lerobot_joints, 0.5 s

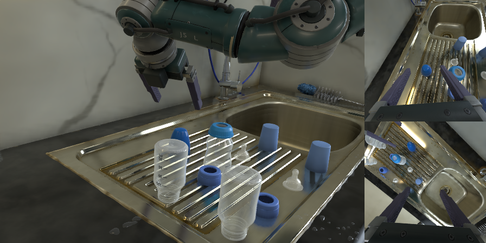R joints 94 4 -77 80 -88 97 41, 342 37 277, 2 12 -99, 58 -81 -9, 80. L joints 35 37 1 58 73 -95 95, 408 283 128, 23 -64 -73, -94 -33 -1, 80. Torso joints 641. Camera 2 744 297, 61 -72 -33, -75 -66 6
{"right_j1.pos": 93.6, "right_j2.pos": 4.3, "right_j3.pos": -76.9, "right_j4.pos": 79.7, "right_j5.pos": -88.4, "right_j6.pos": 96.7, "right_j7.pos": 40.6, "right_grip.pos": 100, "left_j1.pos": 34.7, "left_j2.pos": 37.0, "left_j3.pos": 0.9, "left_j4.pos": 57.7, "left_j5.pos": 72.8, "left_j6.pos": -95.4, "left_j7.pos": 94.9, "left_grip.pos": 100, "t1.pos": 641.0}

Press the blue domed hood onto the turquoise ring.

{"right_j1.pos": 93.2, "right_j2.pos": 4.4, "right_j3.pos": -76.9, "right_j4.pos": 80.0, "right_j5.pos": -88.7, "right_j6.pos": 96.7, "right_j7.pos": 40.8, "right_grip.pos": 100, "left_j1.pos": 34.5, "left_j2.pos": 36.9, "left_j3.pos": 1.0, "left_j4.pos": 57.7, "left_j5.pos": 72.7, "left_j6.pos": -95.3, "left_j7.pos": 94.8, "left_grip.pos": 100, "t1.pos": 594.2}
